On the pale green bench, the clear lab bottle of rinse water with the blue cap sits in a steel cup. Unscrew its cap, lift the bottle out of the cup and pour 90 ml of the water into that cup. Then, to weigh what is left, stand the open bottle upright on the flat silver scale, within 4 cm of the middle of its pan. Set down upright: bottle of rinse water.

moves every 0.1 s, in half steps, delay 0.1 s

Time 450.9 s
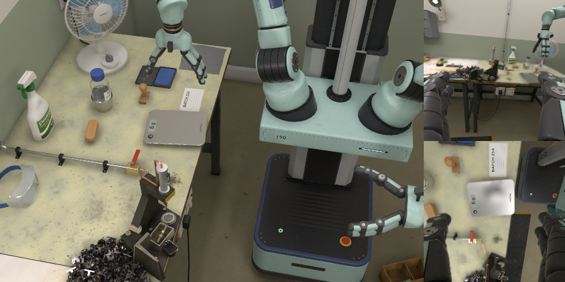C547 R469800605500600500598500480153t500408677i515590678m485590678e532714666 L595796473403507523522486596152t500592677i515409678m485409678e686733519

hold
R494500503500514500500t500504500i500497500m500497500
R483500508500538500500t500507500i500493500m500493500
R468500512500566500500t500509500i500490500m500490500
R455498516500590500500t500510500i500490500m500490500
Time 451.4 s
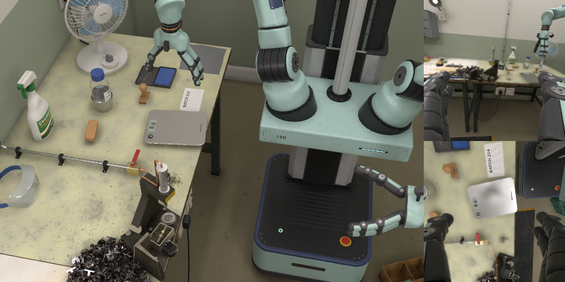C547 R464800607500600500585500447141t500417677i515581679m485581679e532712662 L595796473403507523522486597152t500592677i515409678m485409678e686733519

R447496521500602500500t500509500i500490500m500490500
R438496526500604500500t500507499i500490499m500490499
R434494528500604502500t500506499i500490499m500490499
R432492527500606502500t500506500i500490500m500490500
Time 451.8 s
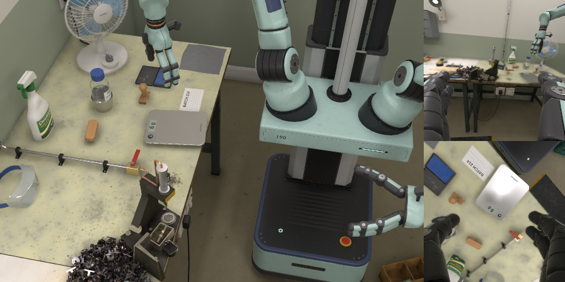C547 R453799611501600500532500405120t500426677i515569678m485569678e529707651 L595796473403507523522486597152t500592677i515409678m485409678e686733519

R432492527500606502500t500507500i500490500m500490500
R432492527500604500500t500508500i500489500m500489500
R432492527500604500500t500508500i500495500m500495500
R432492527500604502500t500509500i500496500m500496500
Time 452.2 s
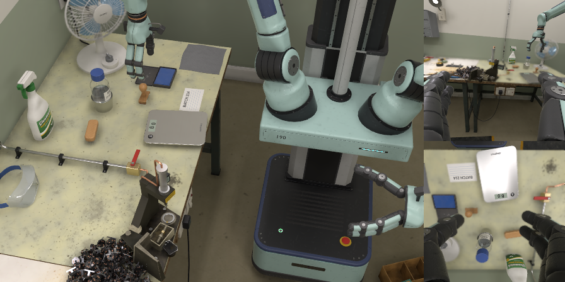C547 R438797617501600499456500410100t500435677i515558678m485558678e521705636 L595796473403507523522486597152t500592677i515409678m485409678e686733520

R434494528502604502500t500502500i500499500m500499500
R434496528502604500500t500506501i500490500m500490500
R432498527500604500500t500499500i500499500m500499500
R432500527500606502500t500502500
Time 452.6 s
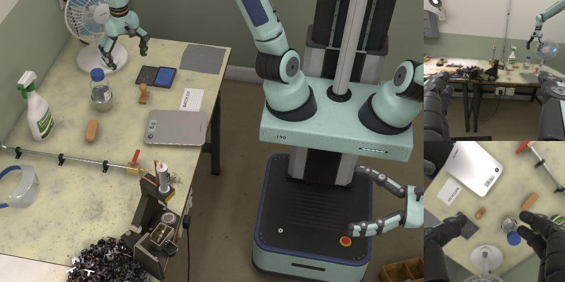C547 R423796623501600500405501468089t500441677i515552678m485552678e510708622 L595796473403507523522486597152t500592677i515409678m485409678e686733520

R432504527502606502500t500502499
R432508527502604502500
R434512526500604502500t500502500
R440514526500604502500
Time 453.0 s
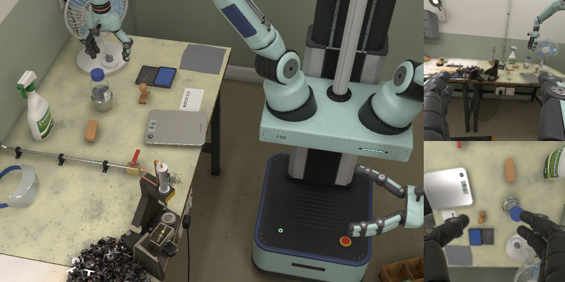C547 R409797628501600500410501544090t500443676i515555678m485555678e494717609 L595796473403507523522486597152t500592677i515409678m485409678e686733520

R446514523500604502500
R451514520500604502500
R459514517502600502500e449552473
R466512516502592502500e457548478
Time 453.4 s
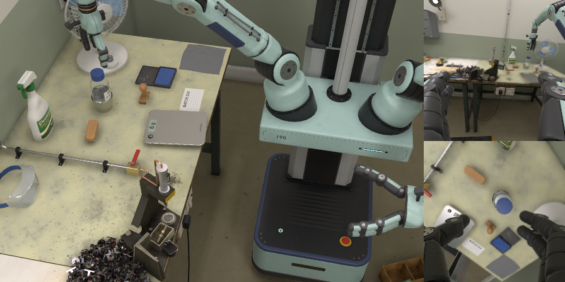C547 R398800633501600500466500594090t500443677i515555678m485555678e481729603 L595796473403507523522486597152t500592677i515409678m485409678e686733520

R472510510500576502500e465538487
R479508509500558502500
R487506506500536500500
R496502501500516500500
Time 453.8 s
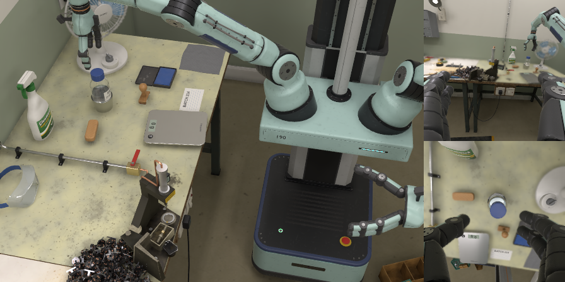C547 R393802634501600500511500599090t500443677i515555678m485555678e475736601 L595796473403507523522486597152t500592677i515409678m485409678e686733519

hold
hold
R500502500i500499500m500499500
R501518504t500504500i500496500m500496500
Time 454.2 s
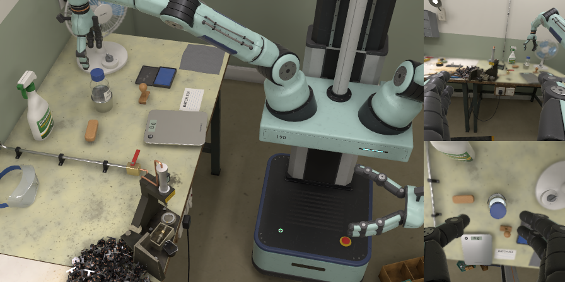C547 R393802634500600500512500599090t500443677i515555678m485555678e475736601 L595796473403507523522486596152t500592677i515409678m485409678e686733519

R503534506t500505500i500495500m500495500
R505548509i500495500m500495500
R507556511t500505500i500495500m500495500
R507556509t500505500i500495500m500495500
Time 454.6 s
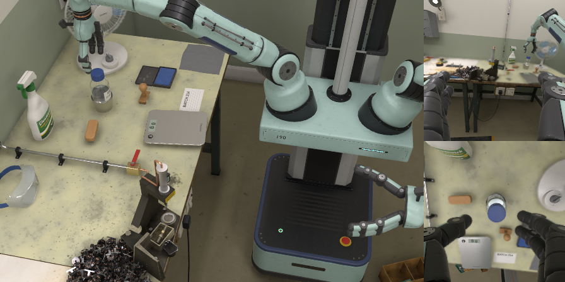C547 R394812636500600500512500599079t500448677i515550678m485550678e475737600 L595796473403507523522486596152t500592677i515409678m485409678e686733519

R503552504t500505500i500495500m500495500
R502544502t500505500i500495500m500495500
R502538502t500505500i500495500m500495500
R500528500t500505500i500495500m500495500
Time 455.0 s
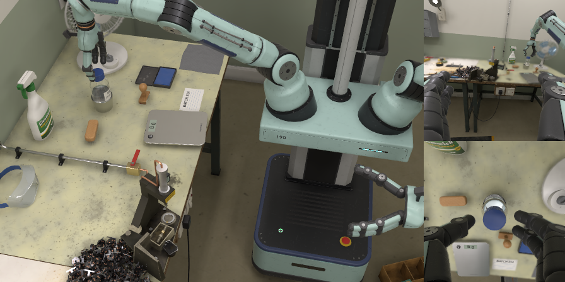C547 R395822637500600500512500599067t500455677i515544678m485544678e473739598 L595796473403507523522486596152t500592677i515409678m485409678e686733519

R500518500t500505500i500495500m500495500
R500508500t500505500i500495500m500495500
Rt500505500i500495500m500495500
Rt500505500i500495500m500495500
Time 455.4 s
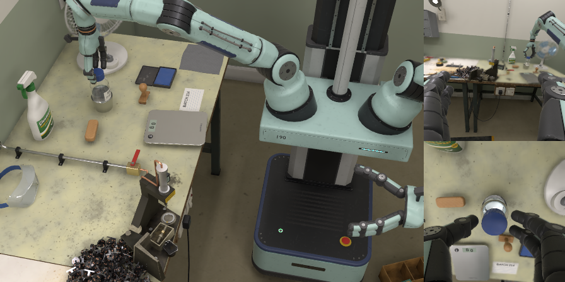C547 R395825637500600500512500599055t500461677i515538678m485538678e473740598 L595796473403507523522486596152t500592677i515409678m485409678e686733519

Rt500505500i500495500m500495500
Rt500505500i500495500m500495500
Rt500505500i500495500m500495500
Rt500505500i500495500m500495500
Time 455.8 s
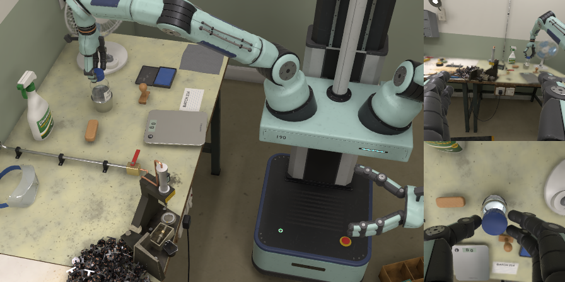C547 R395825637500600500512500599043t500466677i515532678m485532678e473740598 L595796473403507523522486596152t500592677i515409678m485409678e686733519

R500500502t500500499i500495500m500495500
Rt500499500i500495500m500499500
Ri500495500m500501500
Ri500499500m500501500
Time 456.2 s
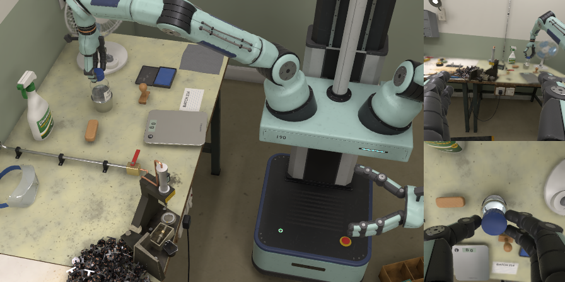C547 R395825637500600500512500599041t500465677i515527678m485530678e473740598 L595796473403507523522486596152t500592677i515409678m485409678e686733519

Rt500514496i500491497m500489497
Rt500525491i500483494m500481494
Rt500522492m500483495
Rt500524491i500482494m500481494
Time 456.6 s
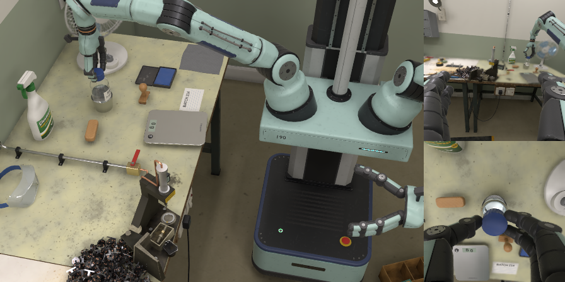C547 R395825637500600500512500599037t500468676i515526678m485528678e473740598 L595796473403507523522486596152t500592677i515409678m485409678e686733519

Rt500524492i500481494m500480494
R502498502t500525491
R503492510494500501500t500526490i500480493m500479493
R502486516490500503500t500527490
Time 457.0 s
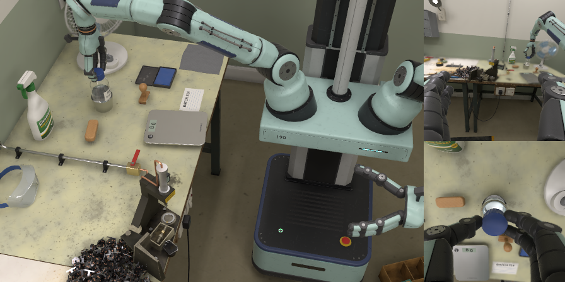C547 R395824638500600498512502599036t500469676i515526678m485528678e473740599 L595796473403507523522486596152t500592677i515409678m485409678e686733519

R499486506496500501500t500529489i500478492m500477492
R498488486508500499500t500532487i500475491m500474491
R496494471514500498500t500533486i500474490m500473490
R497496475514500498500
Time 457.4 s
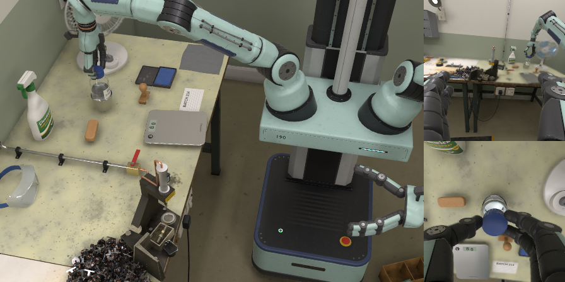C547 R394823636500600501512499599036t500469676i515526677m485528678e473739597 L595796473403507523522486596152t500592677i515409678m485409678e686733519

R500496498504500499500
R504496517492500501500
R505496527484500502500
R503496523486500502500
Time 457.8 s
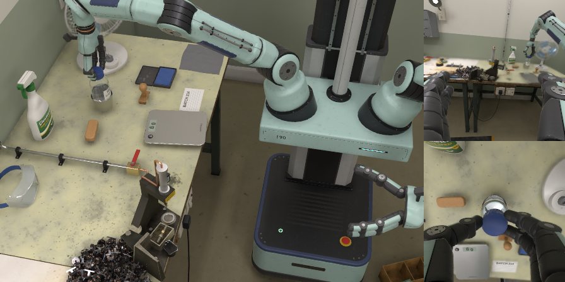C547 R395823638500600498512502599036t500469676i515526677m485528678e473739599 L595796473403507523522486596152t500592677i515409678m485409678e686733519

R501494504498500502500
R498494482508500499500
R497496473514500498500
R497498477514500498500
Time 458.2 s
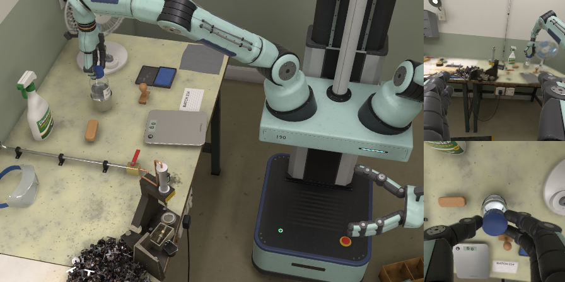C547 R394822636500600501512499599036t500469676i515526677m485528678e473739597 L595796473403507523522486597152t500592677i515409678m485409678e686733519

R500496498504500499500
R504494515492500501500
R505496527486500502500
R503496523486500502500
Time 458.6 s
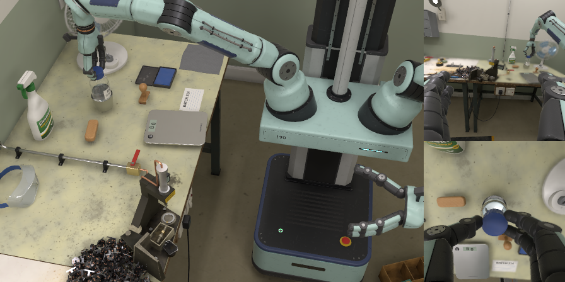C547 R395822638500600499512501599036t500469676i515526677m485528678e473739599 L595796473403507523522486596152t500592677i515409678m485409678e686733519

R501496504496500501500
R500496484508500499500
R497496473514500498500
R497496477514500498500
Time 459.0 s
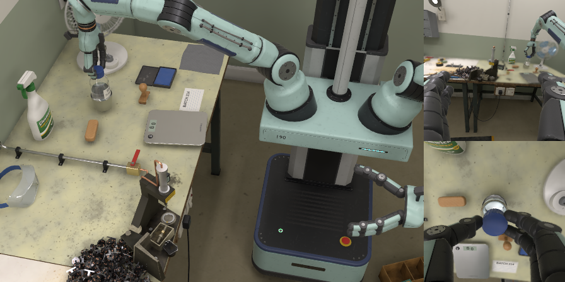C547 R394822635501600502512497599036t500469676i515526677m485528678e473739597 L595796473403507523522486597152t500592677i515409678m485409678e686733519

R500496498504500501500
R504496517492500501500
R505496527486500502500
R503496523486500502500
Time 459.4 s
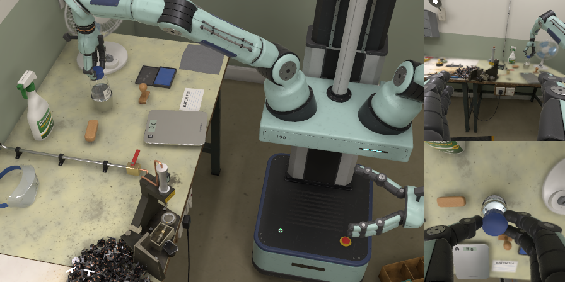C547 R395822639500600497512503599036t500469676i515526677m485528678e473739600 L595796473403507523522486596152t500592677i515409678m485409678e686733519

R502496502496500499500
R498494484508500499500
R497496473514500498500
R499496478514500498500
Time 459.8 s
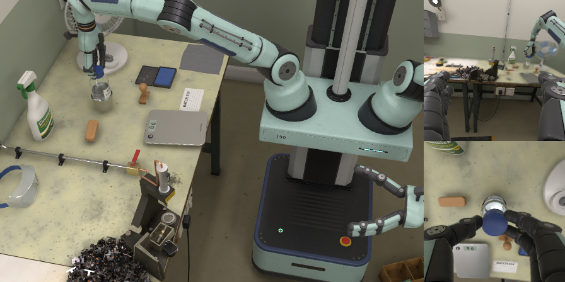C547 R394822636500600501512499599036t500469676i515526677m485528678e473739598 L595796473403507523522486596152t500592677i515409678m485409678e686733519

R501496496504500501500
R502496516492500501500
R505496527486500502500
R503496523486500502500
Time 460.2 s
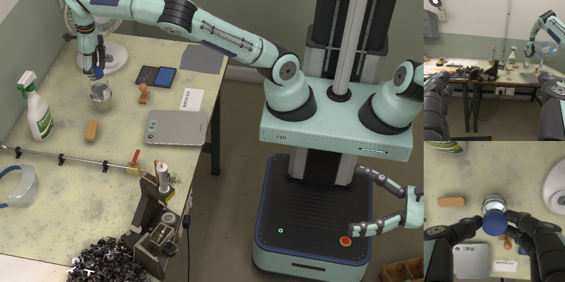C547 R395822638500600499512501599036t500469676i515526677m485528678e473739600 L595796473403507523522486596152t500592677i515409678m485409678e686733519

R502496502496500501500
R498494486508500499500
R497496473514500498500
R499496478514500498500
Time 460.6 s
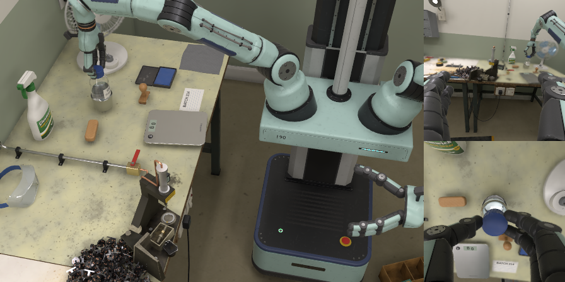C547 R394822636500600501512499599036t500469676i515526677m485528678e474739598 L595796473403507523522486596152t500592677i515409678m485409678e686733519

R501498496504500501500
R502496516492500501500
R505496527486500502500
R503496523486500502500
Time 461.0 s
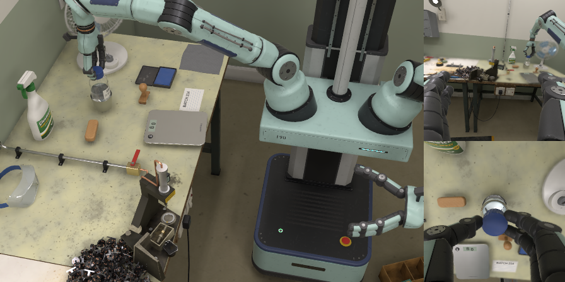C547 R394822638500600499512501599036t500469676i515526677m485528678e473739600 L595796473403507523522486596152t500592677i515409678m485409678e686733519

R502496502496500499500
R500494484508500499500
R497496473514500498500
R499496478514500498500
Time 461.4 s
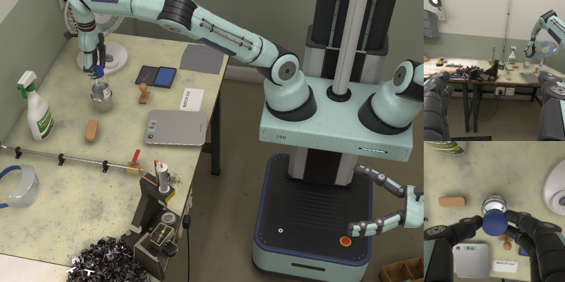C547 R394822636500600501512499599036t500469676i515526677m485528678e474739598 L595796473403507523522486596152t500592677i515409678m485409678e686733519

R501496496504500501500
R502496516492500501500
R504496529486500502500
R503496523486500502500
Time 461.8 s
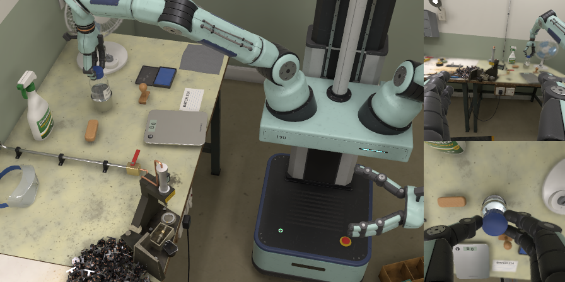C547 R395822639500600497512503599036t500469676i515526677m485528678e473739600 L595796473403507523522486596152t500592677i515409678m485409678e686733519

R502496502496500501500
R498494484508500499500
R497496473514500498500
R497496477514500498500e503508460
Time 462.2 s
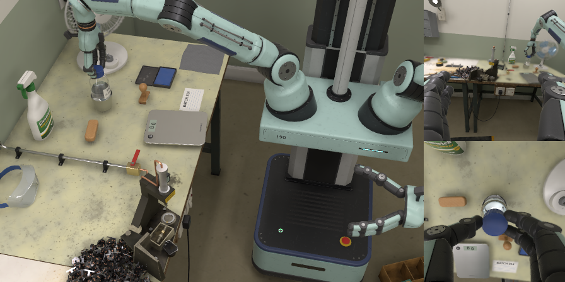C547 R394822636500600502512498599036t500469676i515526677m485528678e474738598 L595796473403507523522486597152t500592677i515409678m485409678e686733519

R501496496504500499500e500506486
R502496512494500501500
R504496517492500501500
R503496506
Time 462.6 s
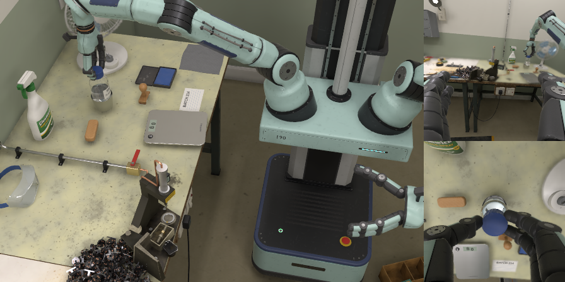C547 R395822637500600500512500599036t500469676i515526677m485528678e473739598 L595796473403507523522486596152t500592677i515409678m485409678e686733519

hold
R500496500
hold
hold
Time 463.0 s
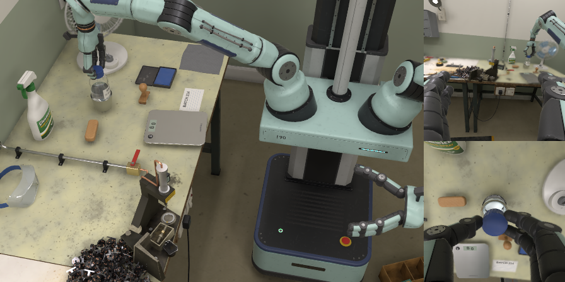C547 R394822637500600500512500599036t500469676i515526677m485528678e473739598 L595796473403507523522486596152t500592677i515409678m485409678e686733519

hold
R503496510494500501500
R504496517488500502500
R501496506496500501500
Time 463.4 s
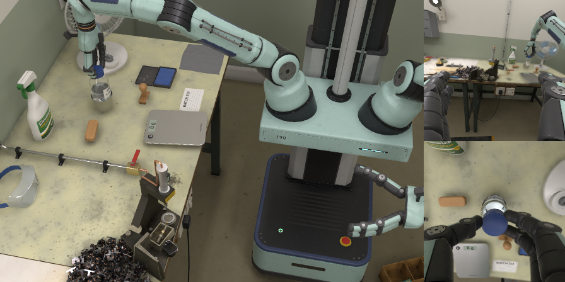C547 R395822639500600496512504599036t500469676i515526677m485528678e473739601 L595796473403507523522486596152t500592677i515409678m485409678e686733519

R498496486508500499500
R498496471516500498500
R499496476514500498500
R500496498504500499500
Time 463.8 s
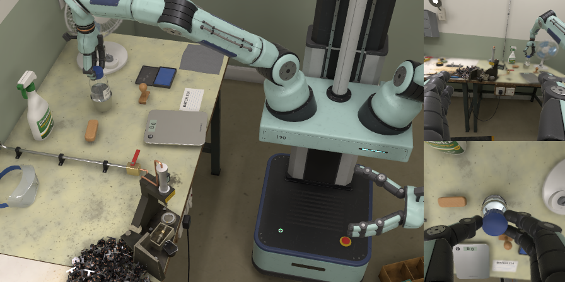C547 R394822635500600504512496599036t500469676i515526677m485528678e474739596 L595796473403507523522486597152t500592677i515409678m485409678e686733520

R502496516492500501500
R505496527484500502500
R505496523486500502500
R501496504498500502500
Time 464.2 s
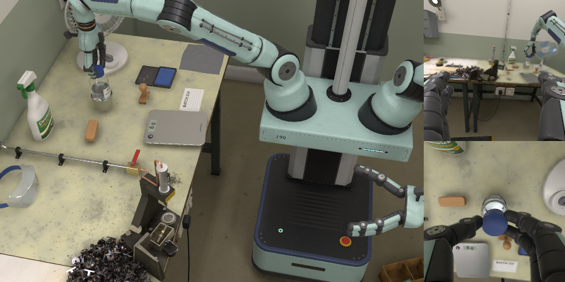C547 R395822640500600496512504599036t500469676i515526677m485528678e473739601 L595796473403507523522486596152t500592677i515409678m485409678e686733519

R498496484508500499500
R497494473514500498500
R497496477514500498500
R501496496504500501500
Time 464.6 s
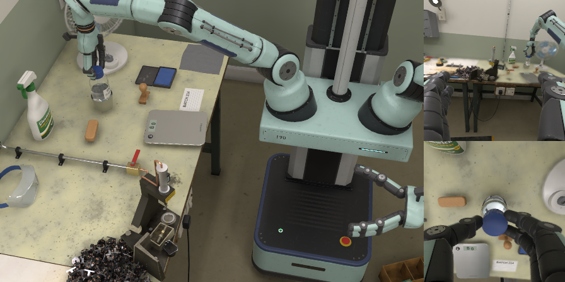C547 R394822635501600504512496599036t500469676i515526677m485528678e474739596 L595796473403507523522486597152t500592677i515409678m485409678e686733520

R504496517492500501500
R505496527484500502500
R503496523486500502500
R502496502496500499500
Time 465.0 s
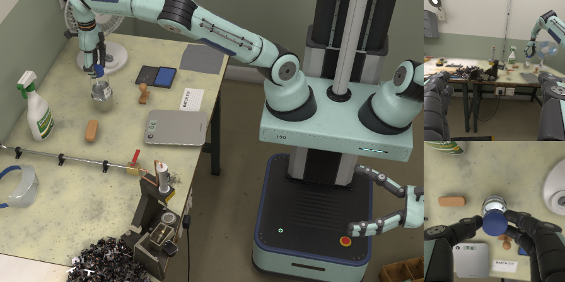C547 R395822639500600496512504599036t500469676i515525677m485528678e473739602 L595796473403507523522486596152t500592677i515409678m485409678e686733519

R500494484508500499500
R497496473516500498500
R497496477516500498500
R499496496504500501500
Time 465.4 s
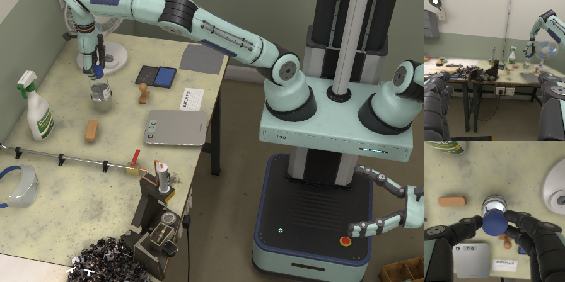C547 R394821635501600504512496599036t500469676i515525677m485528678e474739596 L595796473403507523522486597152t500592677i515409678m485409678e686733520

R502496516490500501500
R505496527484500502500
R505496523486500502500
R502496502496500501500
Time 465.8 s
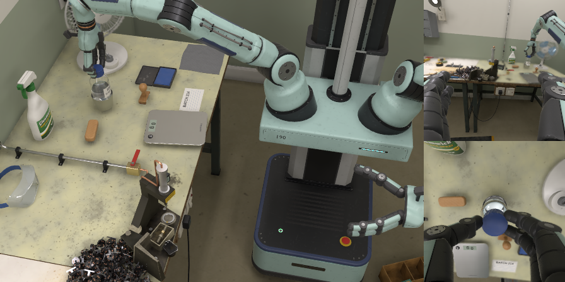C547 R395821639500600495512505599036t500469676i515525677m485528678e473738602 L595796473403507523522486596152t500592677i515409678m485409678e686733519

R500496486508500499500
R497496473516500498500
R497496475516500498500
R501496496504500501500
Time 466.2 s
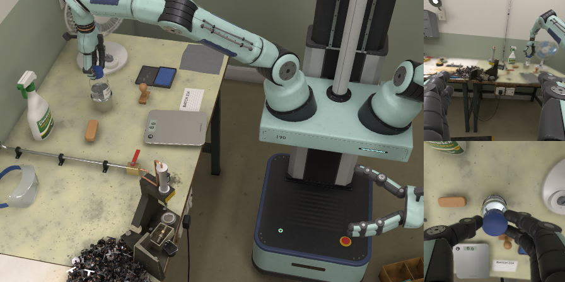C547 R394821635500600504512496599036t500469676i515525677m485528678e474739596 L595796473403507523522486597152t500592677i515409678m485409678e686733520

R504496517490500501500
R505496527484500502500
R503496523486500502500
R501496504498500500500
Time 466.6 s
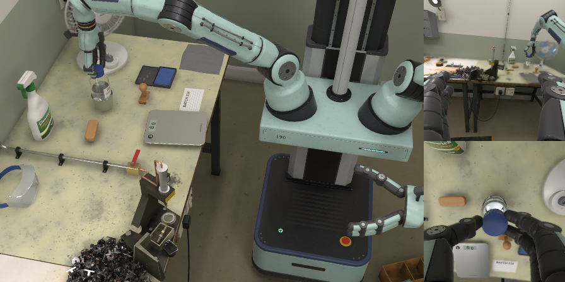C547 R395822639499600496512504599036t500469676i515525677m485528678e473738602 L595796473403507523522486596152t500592677i515409678m485409678e686733519

R498496484508500499500
R497496473514500498500
R499496478514500498500
R500496498504500501500
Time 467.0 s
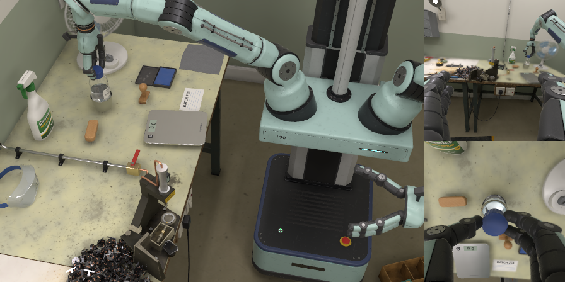C547 R394821635501600504512496599036t500469676i515525677m485528678e474738597 L595796473403507523522486597152t500592677i515409678m485409678e686733520

R502496514492500501500
R505496527486500502500
R503496523486500502500
R501496504496500499500
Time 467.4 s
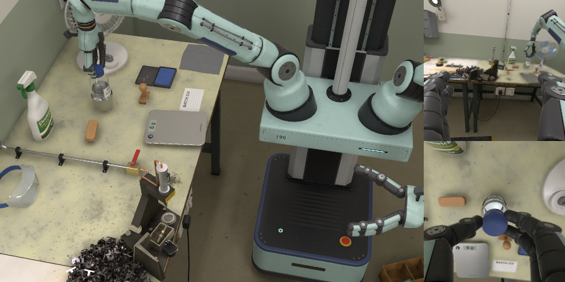C547 R395821639500600496512504599036t500469676i515525677m485528678e473738602 L595796473403507523522486596152t500592677i515409678m485409678e686733519

R498496484508500499500
R497496473516500498500
R499496476514500498500
R501496496504500501500
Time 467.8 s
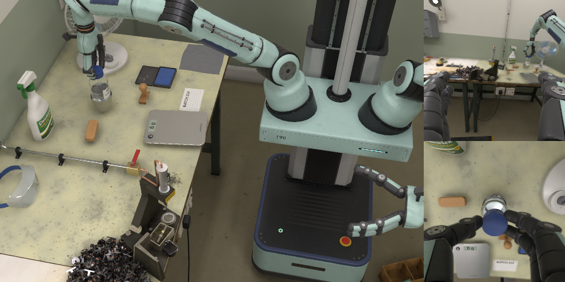C547 R394821635501600504512496599036t500469676i515525677m485528678e474738597 L595796473403507523522486597152t500592677i515409678m485409678e686733520

R502496516490500501500
R504496529484500502500t500532487m500472489
R503496523486500502500
R502496502498500502500
